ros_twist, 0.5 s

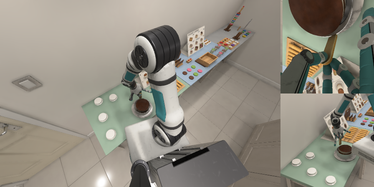R 452 22 166, 6 -38 -92, 99 -6 9, 7, tips 0 -13 147, 95 -31 143, 7 9 148, -6 9 147, -100 -32 140. Base. Camera 8 166 888, 51 -17 -84, -31 -95 0

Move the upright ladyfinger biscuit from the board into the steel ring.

twist: {linear: {x: -0.008, y: 0.000, z: -0.057}, angular: {x: 0.00, y: -0.05, z: 0.00}}
gripper: {position: 0.000}
thumb: {thumb_x: 0.000, thumb_y: 0.000, thumb_z: 0.000}
index: {index_x: 0.000, index_y: 0.000, index_z: 0.000}
middle: {middle_x: 0.000, middle_y: 0.000, middle_z: 0.000}
ring: {ring_x: 0.000, ring_y: 0.000, ring_z: 0.000}
little: {little_x: 0.000, little_y: 0.000, little_z: 0.000}
cmd_vel: {linear: {x: 0.000, y: 0.000}, angular: {z: 0.000}}
